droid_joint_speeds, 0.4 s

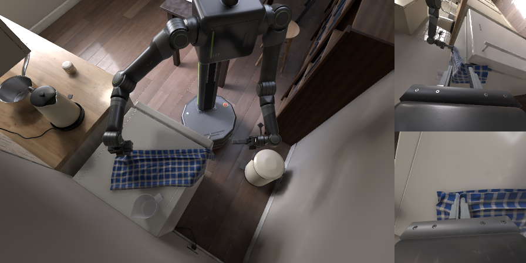R joints 8 58 70 57 -87 -7, 415 -626 35, -1 0 -100, 14 99 0, 2. L joints 31 -3 50 79 -94 4, 507 -45 56, -26 -95 -16, -21 21 -95, 37. Torso joints 800. Camera 836 -354 1103, -38 11 -92, 25 97 1

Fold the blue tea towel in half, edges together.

[0.00, 0.01, 0.02, 0.01, -0.01, 0.01, 0.99, 0.00, 0.00, 0.00, 0.00, 0.00, 0.00, 0.66, 0.000]
